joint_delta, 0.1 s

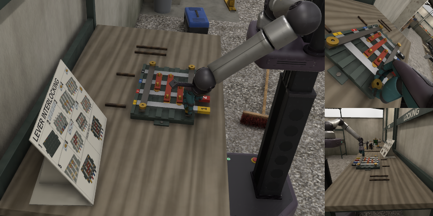R joints -85 74 -48 98 28 52 114, 384 223 61, 2 1 -100, 12 -99 -1, 21, tips 14 29 124, 24 63 125, 6 65 125, -10 42 56, -22 42 51. Torso joints 844. Base. Camera 512 1410 951, -2 -80 -60, -100 -2 5

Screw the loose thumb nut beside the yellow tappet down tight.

R595526492395590710694485t503522492i499492498m499490496r500499501l500500500 B500500500
